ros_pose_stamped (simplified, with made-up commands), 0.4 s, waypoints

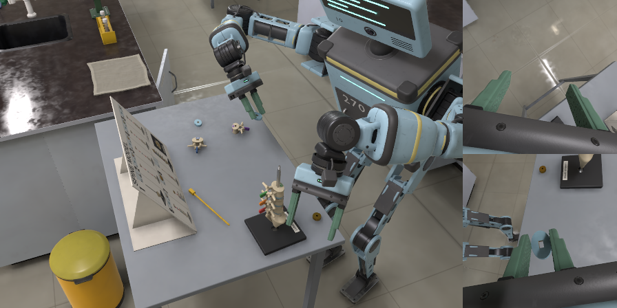R 409 -196 209, -3 67 -74, 100 4 -1, 27. L 674 294 329, 45 22 -87, 44 -90 1, 78. Base. Camera 1137 655 1057, -44 -60 -67, -80 61 -2
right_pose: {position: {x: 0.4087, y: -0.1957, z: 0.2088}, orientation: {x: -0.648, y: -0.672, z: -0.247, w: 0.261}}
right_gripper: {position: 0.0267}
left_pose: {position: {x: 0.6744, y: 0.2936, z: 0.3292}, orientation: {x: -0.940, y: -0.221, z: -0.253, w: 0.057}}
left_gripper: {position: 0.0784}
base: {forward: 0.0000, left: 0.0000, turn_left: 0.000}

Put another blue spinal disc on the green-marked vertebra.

right_pose: {position: {x: 0.4777, y: -0.0695, z: 0.2557}, orientation: {x: -0.694, y: -0.624, z: -0.267, w: 0.240}}
right_gripper: {position: 0.0000}
left_pose: {position: {x: 0.6741, y: 0.2933, z: 0.3277}, orientation: {x: -0.940, y: -0.222, z: -0.253, w: 0.057}}
base: {forward: 0.0000, left: 0.0001, turn_left: 0.000}
